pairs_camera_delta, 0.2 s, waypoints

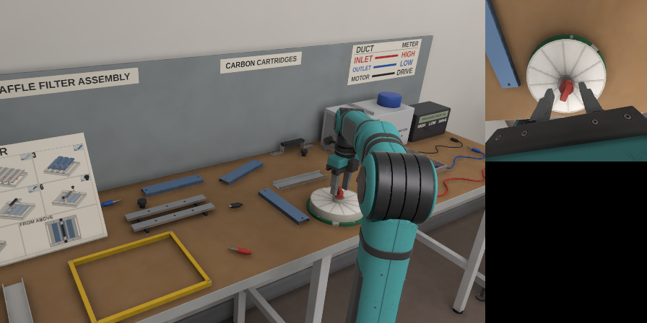R 308 86 1376, -4 90 43, 76 -26 60, 48. Base. Camera 743, 4 -90 -44

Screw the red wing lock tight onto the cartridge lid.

position x=+0 y=+0 z=+0 rotation rx=+1.2 ry=-30.7 rz=-14.8 | base forward=+0 left=+0 turn_left=+0.0
